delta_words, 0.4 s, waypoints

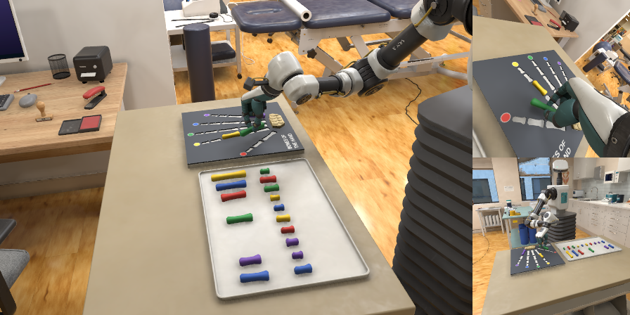R 13 596 1146, -8 100 -6, -60 0 80, 1, tips 15 35 124, 16 57 125, 7 45 63, -10 42 56, -22 41 51. Base. Camera 1458, -3 52 85, 100 6 0

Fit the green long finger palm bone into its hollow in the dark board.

R right 6 down 6 away 71 cw 26 close 1t502511497i501491497m500500500r500500500l501499501 B500500500
